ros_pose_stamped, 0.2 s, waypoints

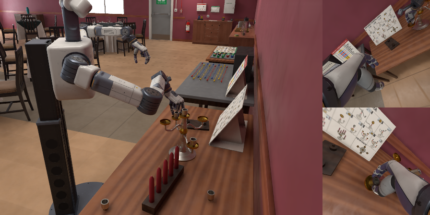R 573 -56 176, 0 0 -100, 82 -58 0, 21, tips 9 28 124, 24 63 126, 6 65 125, -10 41 56, -22 41 51. L 430 400 373, 0 0 -100, -91 42 0, 55, tips 15 -12 125, 24 -82 125, 6 -82 126, -10 -40 66, -21 -39 59. Base. Camera 223 -1291 769, 19 90 -40, 98 -20 2
right_pose: {position: {x: 0.5733, y: -0.0562, z: 0.1761}, orientation: {x: 0.888, y: 0.460, z: 0.001, w: 0.001}}
right_gripper: {position: 0.0209}
right_thumb: {thumb_x: 0.0088, thumb_y: 0.0280, thumb_z: 0.1239}
right_index: {index_x: 0.0243, index_y: 0.0626, index_z: 0.1257}
right_middle: {middle_x: 0.0064, middle_y: 0.0651, middle_z: 0.1252}
right_ring: {ring_x: -0.0102, ring_y: 0.0413, ring_z: 0.0565}
right_little: {little_x: -0.0218, little_y: 0.0415, little_z: 0.0513}
left_pose: {position: {x: 0.4297, y: 0.4003, z: 0.3728}, orientation: {x: -0.536, y: 0.844, z: 0.000, w: 0.000}}
left_gripper: {position: 0.0553}
left_thumb: {thumb_x: 0.0147, thumb_y: -0.0121, thumb_z: 0.1247}
left_index: {index_x: 0.0241, index_y: -0.0822, index_z: 0.1254}
left_middle: {middle_x: 0.0064, middle_y: -0.0824, middle_z: 0.1256}
left_ring: {ring_x: -0.0102, ring_y: -0.0404, ring_z: 0.0660}
left_little: {little_x: -0.0212, little_y: -0.0394, little_z: 0.0592}
base: {forward: 0.0000, left: 0.0000, turn_left: 0.000}

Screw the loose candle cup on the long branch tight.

right_pose: {position: {x: 0.5729, y: -0.0574, z: 0.1759}, orientation: {x: 0.889, y: 0.458, z: 0.000, w: 0.001}}
right_gripper: {position: 0.0247}
right_thumb: {thumb_x: 0.0087, thumb_y: 0.0249, thumb_z: 0.1239}
right_index: {index_x: 0.0243, index_y: 0.0655, index_z: 0.1256}
right_middle: {middle_x: 0.0065, middle_y: 0.0681, middle_z: 0.1252}
right_ring: {ring_x: -0.0092, ring_y: 0.0413, ring_z: 0.0565}
right_little: {little_x: -0.0212, little_y: 0.0408, little_z: 0.0515}
left_pose: {position: {x: 0.4293, y: 0.3996, z: 0.3731}, orientation: {x: -0.536, y: 0.844, z: 0.001, w: 0.000}}
left_thumb: {thumb_x: 0.0146, thumb_y: -0.0121, thumb_z: 0.1248}
left_ring: {ring_x: -0.0103, ring_y: -0.0403, ring_z: 0.0660}
left_little: {little_x: -0.0216, little_y: -0.0394, little_z: 0.0585}
